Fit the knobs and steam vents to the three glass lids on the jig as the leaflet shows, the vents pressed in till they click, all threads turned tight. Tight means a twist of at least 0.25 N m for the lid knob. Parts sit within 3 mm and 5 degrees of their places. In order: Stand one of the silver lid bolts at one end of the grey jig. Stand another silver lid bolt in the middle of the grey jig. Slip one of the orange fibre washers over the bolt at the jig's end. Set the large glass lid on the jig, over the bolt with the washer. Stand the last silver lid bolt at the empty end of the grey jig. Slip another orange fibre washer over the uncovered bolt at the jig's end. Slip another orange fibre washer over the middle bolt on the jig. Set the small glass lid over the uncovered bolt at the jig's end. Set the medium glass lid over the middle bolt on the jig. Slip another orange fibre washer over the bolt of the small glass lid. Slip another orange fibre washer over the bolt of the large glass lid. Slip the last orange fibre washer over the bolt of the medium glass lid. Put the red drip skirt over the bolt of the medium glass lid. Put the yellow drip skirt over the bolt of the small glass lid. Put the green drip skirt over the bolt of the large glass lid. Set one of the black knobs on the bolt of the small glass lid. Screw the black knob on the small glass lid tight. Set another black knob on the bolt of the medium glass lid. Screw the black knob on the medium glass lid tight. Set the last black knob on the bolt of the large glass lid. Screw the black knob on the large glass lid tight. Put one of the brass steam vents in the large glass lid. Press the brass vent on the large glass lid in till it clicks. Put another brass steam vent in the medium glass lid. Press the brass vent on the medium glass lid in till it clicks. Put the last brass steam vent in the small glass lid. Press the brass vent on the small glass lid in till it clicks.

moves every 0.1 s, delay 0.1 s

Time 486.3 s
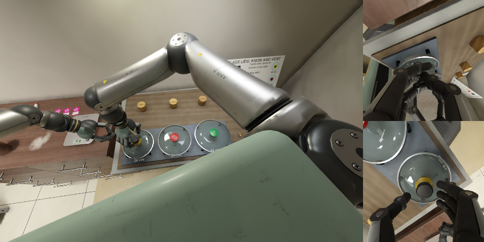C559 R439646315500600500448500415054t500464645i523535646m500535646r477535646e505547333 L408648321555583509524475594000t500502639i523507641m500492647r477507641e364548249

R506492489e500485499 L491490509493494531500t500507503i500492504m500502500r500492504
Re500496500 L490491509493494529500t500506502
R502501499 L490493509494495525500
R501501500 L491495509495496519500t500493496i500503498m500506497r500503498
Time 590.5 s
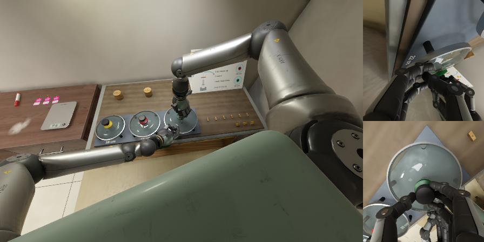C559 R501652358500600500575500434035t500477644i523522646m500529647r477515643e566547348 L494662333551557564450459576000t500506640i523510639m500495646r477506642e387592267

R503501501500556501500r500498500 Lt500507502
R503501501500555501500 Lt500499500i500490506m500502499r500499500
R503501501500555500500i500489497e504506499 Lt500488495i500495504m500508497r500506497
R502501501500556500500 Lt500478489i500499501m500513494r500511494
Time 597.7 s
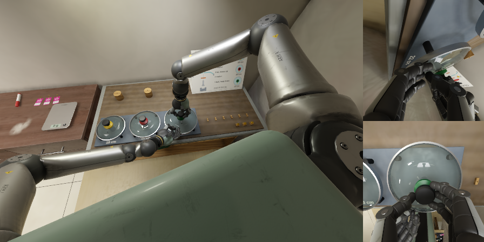C559 R501654357500600501600500508035t500476644i523522646m500529647r477516644e564544348 L494663333551557564450459576000t500510641i523509639m500496646r477500645e388593267

R501501502500556500500t500518494r500499500 Lt500491495i500495503m500508496r500502499
R501501502500555500500t500519493m500480495r500499500 Lt500499499i500492505m500505498r500496502
R502501501500555501500i500492497 Lt500506503i500489507m500502500r500492505
R502501501500555501500e506509499 Lt500509503i500488507m500500501r500491504
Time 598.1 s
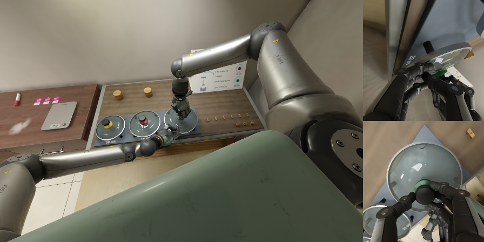C559 R501653358500600500572500431035t500476644i523521646m500529647r477514644e566548348 L494662333551557564450459576000t500505640i523510639m500494646r477507641e388592267

R503501501500556500500r500499499
R503501501500556500500 Lt500504501m500501500r500497501
R503501501500555500500e504507499 Lt500492496i500493504m500507497r500504498
R503501501500556501500 Lt500482491i500498502m500512494r500509495
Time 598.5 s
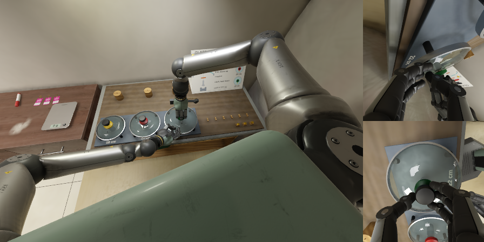C559 R502653358500600500498500400035t500476644i523521646m500529647r477514644e568553348 L494663333551557564450459576001t500513642i523509640m500494647r477498645e388592267

R503501500500555500500e504503499 Lt500479490i500499501m500513494r500511495
R503501499500556500500e501497500 Lt500487494i500497503m500510496r500506498
R503501499501555500500 Lt500495498i500494504m500507497r500499501
R503501499500555500500e501497500 Lt500503501i500491506m500503499r500493504
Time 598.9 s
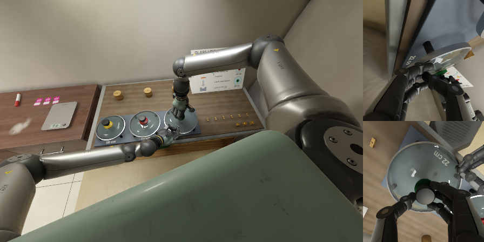C559 R502653358499600500424499435035t500477644i523522645m500529647r477514643e569554347 L494663333551557564450459576000t500505640i523510639m500495646r477508641e388592267

R503501499500556500500e500497500 Lt500509503i500488507m500500501r500490504
R502501498500556500500 Lm500499501
R502501497500556500500e500499500 Lr500495502
R502501498499556500500e498495501 Lt500497499i500491505m500503499r500501500
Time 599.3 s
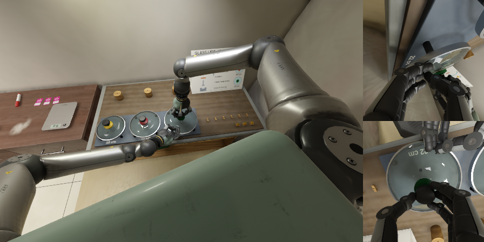C559 R503654358499600501401499512035t500477644i523522645m500529647r477514643e570556347 L494663333551557564450459576000t500511642i523509640m500495647r477500645e388593266

R501501498499554500500 Lt500486494i500496503m500509496r500507497
R500500498500554500500 Lt500478489i500499501m500513493r500512494
R500500498500549500500t500515495i500493498m500481494r500502501 Lt500482491m500511494r500509495
R500501499500528500500t500511496i500495498m500482495r500504501 Lt500491496i500495504m500508497r500502499
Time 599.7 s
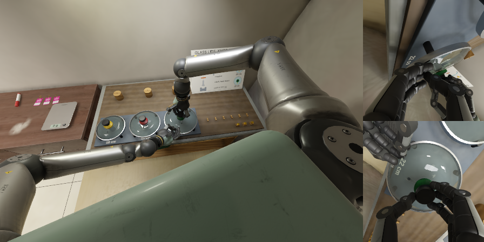C559 R503654357499600501442499581035t500477644i523522645m500529647r477514643e570556347 L494663333551557564450459576000t500507640i523510639m500496646r477504643e388592267

R500501500500509500500e497496501 Lt500499499i500492505m500505498r500495502
Rt500513496i500495499m500483496r500502501 Lt500506502i500489507m500502500r500491505
Rt500516495i500494499m500482495r500499500 Lt500509503i500488507m500500501r500491505
Rt500511497i500496499m500488497 Lr500494503
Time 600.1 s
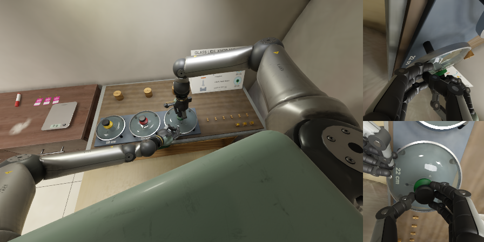C559 R502654357500600501464499593036t500476644i523521645m500529647r477517644e570557347 L494663333551557564450459576000t500507640i523510639m500495646r477504643e388592267

R501500499500499500500t500502500i500499500m500497500r500499500 Lt500504501
Rt500499500i500501500m500501500r500501500 Lt500492496i500493504m500506497r500504497
R501501500500499500500r500502500 Lt500481491i500498502m500511495r500510495
R501501500500498500500t500499500i500501500m500501500r500503500 Lt500479489i500499501m500513493r500511494
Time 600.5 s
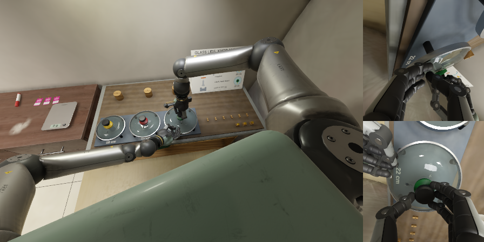C559 R502653357500600501463499593038t500474645i523522645m500530647r477516644e570556347 L494663333551557564450459576000t500513642i523509639m500495646r477499645e388592266

R501501499500496500500i500501500 Lt500486494i500497503m500509496r500506498
R501501499500488500500t500496500i500504500m500504500r500504500 Lt500495497i500494504m500507497r500499501
R501501500500470500500t500493499i500508500m500505499r500510501 Lt500503501i500491506m500504499r500493504
R501501501500456499500t500494500i500509501r500511502 Lt500509503i500488507m500500501r500490505
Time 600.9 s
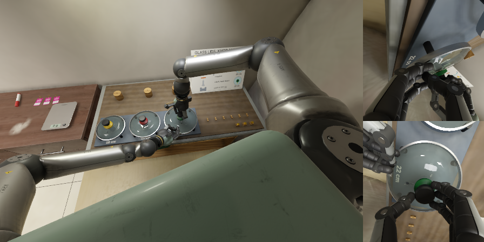C559 R503654357500600501455499589041t500473645i523524645m500531647r477519644e570556347 L494663333551557564450459576000t500506640i523510639m500495646r477507641e388592266

R501501501500450499500i500506501m500501499r500509502 Lt500508503
R500501501500448500500i500502501m500499500r500506501e498490501 Lr500495502
R500500502501448500500m500497500 Lt500497499i500491506m500503499r500501499
R500500501501448500500m500497500 Lt500486493i500495503m500509496r500507496
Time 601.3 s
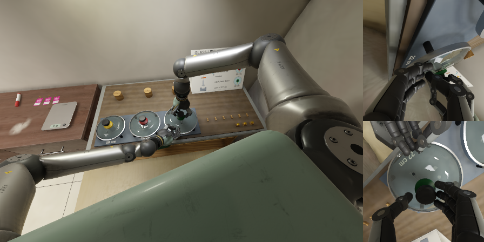C559 R503654357500600500407500538049t500468645i523532646m500535646r477529646e569553347 L494663333551557564450459576001t500513642i523509639m500495647r477498646e388592267

R500501501500448499500e494489501 Lt500478489i500499502m500513494r500511494
R500501501500448499500 Lt500482490
R499501501501449500500m500498500 Lt500491495i500495503m500508496r500502499
R499501500501448500500 Lt500499499i500492505m500505498r500496503
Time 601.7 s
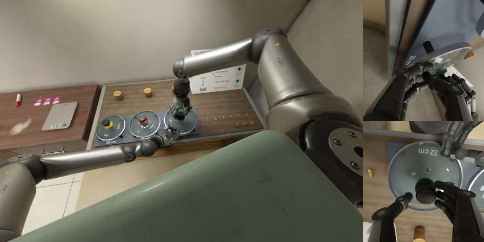C559 R502654358500600500408500462048t500468645i523531647m500533647r477531646e567550348 L494663333551557564450459576000t500506640i523510639m500495646r477507641e388593266

R499500500500448499500m500497500e492489501 Lt500505502i500489506m500501500r500492505
R499501500500448499500 Lt500509503i500487507m500499501r500491504
R499501500501449500500e492487500 L500504501
R500501499501449500500 Lt500504502i500488507m500500501r500497501
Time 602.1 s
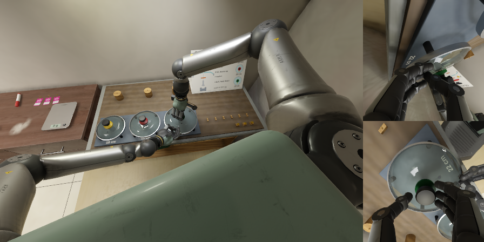C559 R502654358500600500461500408047t500468645i523531647m500532647r477531646e565545348 L494663333551557564450459576000t500510641i523510639m500495646r477501645e388592267

R499500499500448500500 Lt500492497i500493505m500506498r500504498
R499500499500448499500m500498500 Lt500481491i500498502m500511495r500510495
R499501499501448499500e492488500 Lt500478489i500499502m500512494r500511495
R499501498501448500500m500499500 Lt500486493i500497503m500509496r500506498
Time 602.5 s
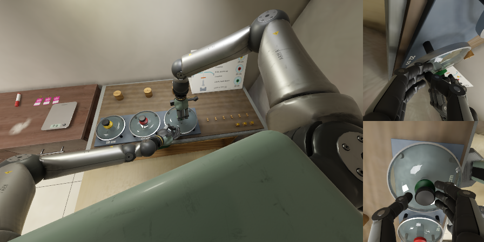C559 R501653358500600500537500407046t500468645i523531647m500531647r477531646e562540348 L494663333551557564450459576000t500509641i523510639m500497646r477502644e387592267

R500501498500448500500e499497500 Lt500495497i500494504m500506497r500498501
R500501498500448499500 Lt500502501i500490506m500503499r500493504
R501501498501448499500m500501500e501501500 Lt500508503i500487507m500500501r500490505
R500500498501448500500 Lt500508502m500499501r500492503
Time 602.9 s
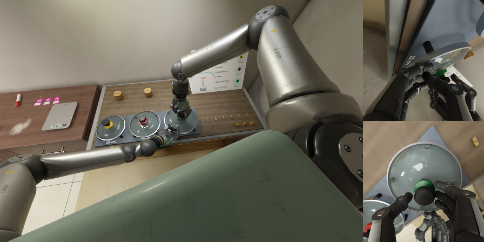C559 R501654357500600500591500459046t500468645i523531647m500531647r477531646e560538348 L494663333551557564450459576000t500507640i523510639m500495646r477505643e388593266

R501501498500448500500e504503500
R501500499500448500500 Lt500497499i500491506m500503499r500501499
R502502498500448499500e501501500 L501504501t500486493i500496503m500509496r500507496
R502501499501449499500t500502500i500498500m500497500r500498500 Lt500478489i500499501m500513494r500512494
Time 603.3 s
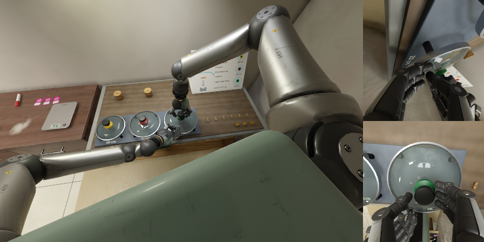C559 R501654357500600500593500536046t500468645i523531647m500531647r477531646e561538348 L494663333551557564450459576001t500514642i523509639m500495647r477498646e388592267

R502501499500448500500t500506500i500494500m500494500r500495500 Lt500482491r500509496
R501500499500455500500t500509500i500491500m500490500r500491500 Lt500491496i500495504m500508497r500502500
R501501499500474500500t500507500i500495500m500495500r500490500 Lt500499499i500492505m500505498r500495502
R501501499500492500500i500495500m500500499r500496500 Lt500505502i500489506m500501500r500492504
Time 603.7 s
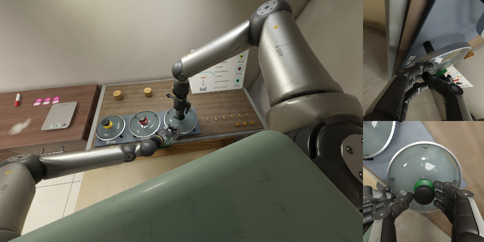C559 R502653356500600500545500589039t500471645i523527647m500528647r477527646e560536348 L494663333551557564450459576000t500506640i523510639m500495646r477508641e388592266

Rt500499500i500496500m500500499r500496500 Lt500508503i500488507m500499501r500491504
R500501500t500507498i500497499m500493498r500499499 Lt500507502
Rt500515495i500494498m500488497r500495498 L500504501t500504501r500497501
R500501500500501500500t500524491i500490496m500484496r500491497 Lt500492496i500493504m500505497r500504498
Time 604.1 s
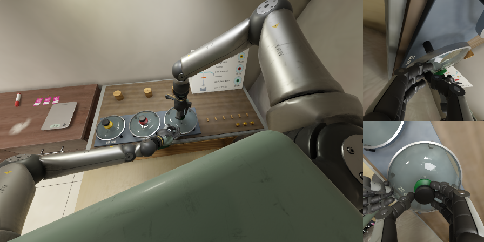C559 R502653356500600500539500592039t500473645i523522647m500529647r477521646e560535348 L494662333551557564450459576000t500512642i523509639m500495647r477499645e388592267

R500501500500503500500i500490497m500484496 Lt500481491i500498502m500511495r500510495
R500500500501507500500i500490497m500482496 Lt500479490i500499502m500513494r500511495
R500500500501516500500t500514496i500493499m500485497r500500501 Lt500487494i500497503m500510496r500506497
R500501500500533501500i500492498m500484497r500502501 Lt500495498i500493505m500506498r500498501
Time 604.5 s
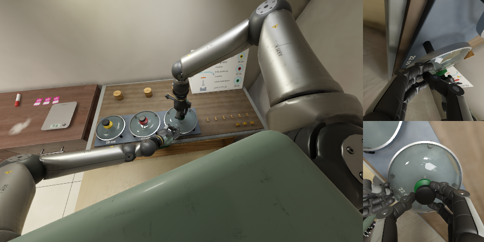C559 R502653356500600501543500590036t500477644i523521646m500530647r477514644e560536348 L494663333551557564450459576000t500506640i523510639m500496646r477506642e388592267

R500501501500548501500 Lt500502501i500490506m500503499r500493504
R499501501499555500500m500484496r500501500 Lt500509503i500487507m500500501r500490505
R499501502499556500500 L500505501m500499500
R500501502500556501500t500515495r500499500
